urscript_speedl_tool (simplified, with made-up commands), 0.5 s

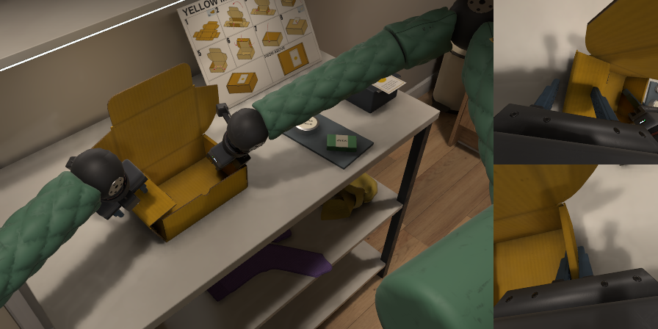R -88 815 861, -34 84 43, 74 -4 67, 11. L -271 755 686, 1 87 49, 69 -37 63, 60. Camera 841, -2 69 72, 100 3 0

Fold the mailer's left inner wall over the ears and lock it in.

right: speedl(in_tool([0.000, 0.001, 0.000, 0.00, 0.00, 0.00]), a=5)
right: rq_move(238)
left: speedl(in_tool([-0.014, 0.046, 0.070, 0.59, 0.43, 0.33]), a=5)
left: rq_move(120)
